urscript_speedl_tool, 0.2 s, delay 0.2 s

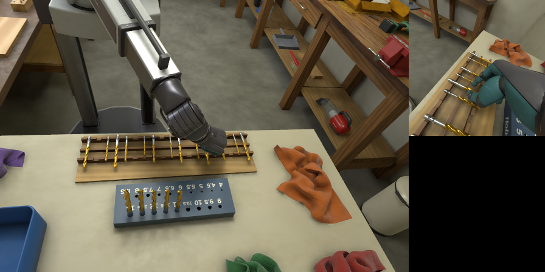R 101 617 491, -13 95 27, 98 9 16, 0, tips 22 34 122, 21 62 123, 6 29 74, -9 26 81, -17 28 71. Base. Camera 1468, 11 75 65, 99 -15 0

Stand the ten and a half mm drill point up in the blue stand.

speedl(in_tool([-0.013, 0.004, 0.036, 0.00, 0.00, 0.00]), a=5)
rq_move(253)
set_thumb([0.000, 0.000, 0.000])
set_index([0.000, 0.000, 0.000])
set_middle([0.000, 0.000, 0.000])
set_ring([0.000, 0.000, 0.000])
set_little([0.000, 0.000, 0.000])
set_base([0.000, 0.000, 0.00])
